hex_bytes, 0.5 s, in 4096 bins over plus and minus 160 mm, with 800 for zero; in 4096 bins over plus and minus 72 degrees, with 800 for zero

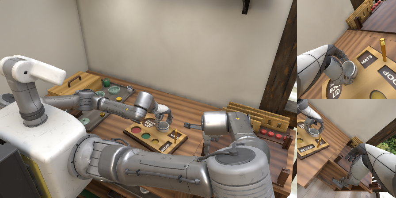R 229 690 667, 0 100 0, 41 0 91, 70, tips 12 8 134, 25 94 136, 6 94 135, -11 94 131. L 66 811 929, 2 100 2, -74 3 -67, 52, tips 13 -15 134, 26 -83 135, 7 -84 135, -11 -47 60. Base. Camera 866, -1 57 82, 100 2 0

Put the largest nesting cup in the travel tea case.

7FC8048048008008005398008008008008008008008008008008008008038017B58008008007597E390E81B8127738177F877E814800800800800800800
